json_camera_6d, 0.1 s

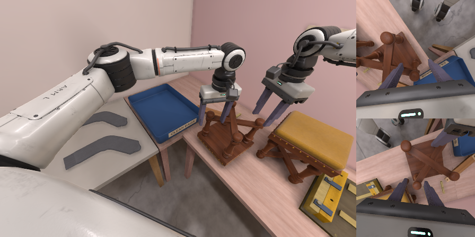R 333 -5 473, 0 70 72, -15 -71 69, 58. L 144 10 513, 1 69 72, -99 12 -10, 86. Base. Camera 1313, 0 -70 -72
{"right": {"position": [0.333, -0.005, 0.473], "rotation": [-0.988, 0.111, -0.107, -0.155, -0.709, 0.688], "gripper": 0.058}, "left": {"position": [0.144, 0.010, 0.513], "rotation": [0.151, 0.713, -0.685, -0.988, 0.116, -0.098], "gripper": 0.086}, "base": [0.000, 0.000, 0.000]}

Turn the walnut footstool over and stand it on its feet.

{"right": {"position": [0.302, 0.002, 0.453], "rotation": [-0.875, 0.347, -0.336, -0.483, -0.629, 0.609], "gripper": 0.058}, "left": {"position": [0.142, 0.034, 0.505], "rotation": [0.354, 0.677, -0.645, -0.934, 0.298, -0.199], "gripper": 0.095}, "base": [0.000, 0.000, 0.000]}
